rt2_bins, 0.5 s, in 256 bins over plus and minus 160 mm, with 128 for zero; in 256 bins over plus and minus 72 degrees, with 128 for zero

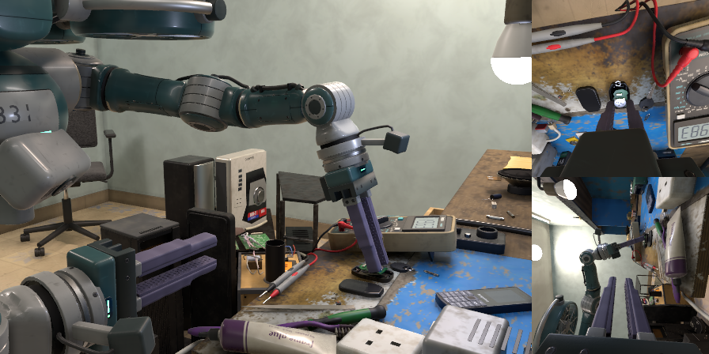R 447 -32 107, 14 99 0, -5 1 -100, 14. L 551 233 27, 35 -2 -94, 5 100 0, 19. Camera 731 -412 290, -47 85 -22, 88 48 0

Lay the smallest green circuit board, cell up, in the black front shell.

0 128 128 128 128 128 128 211 128 128 126 128 128 128 147
